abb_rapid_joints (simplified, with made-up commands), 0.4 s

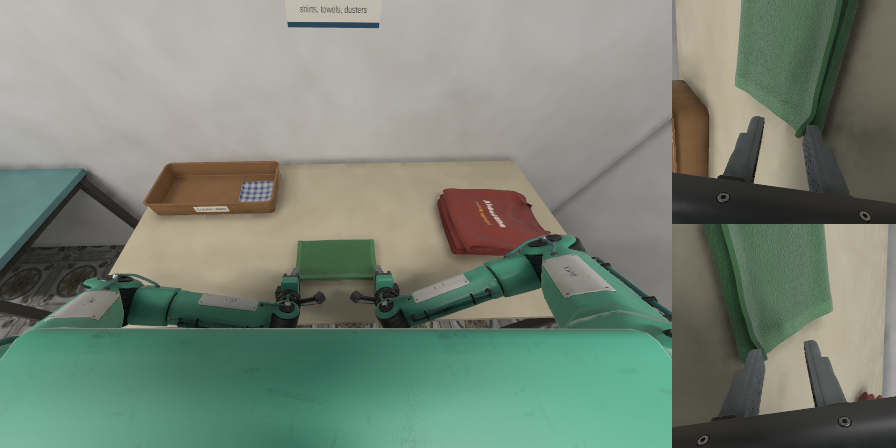R joints 52 35 -122 116 -19 -86 27, 428 -142 851, 81 1 -59, 59 2 81, 34. L joints 36 38 -103 116 -24 -84 15, 419 137 851, 80 2 -61, -61 -1 -80, 34. Torso joints 803. Base. Head 0 55. Camera 127 0 1583, 57 0 -82, 0 -100 0
T_ROB_R: MoveAbsJ [52.3,34.9,-121.9,116.0,-19.5,-85.6,27.3], v10, fine, tool0;
T_ROB_R: g_MoveTo 34.2;
T_ROB_L: MoveAbsJ [36.4,38.3,-103.3,116.3,-24.3,-83.8,15.1], v10, fine, tool0;
T_ROB_L: g_MoveTo 33.7;
Set_torso [802.6];
Set_base [0.0,0.0,0.0];
Set_head [0.1,54.9];

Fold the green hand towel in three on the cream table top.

T_ROB_R: MoveAbsJ [51.1,35.1,-122.2,117.5,-20.7,-87.5,27.1], v40, fine, tool0;
T_ROB_L: MoveAbsJ [35.1,38.6,-103.8,117.8,-25.8,-85.4,15.1], v40, fine, tool0;
Set_base [0.0,0.2,0.0];
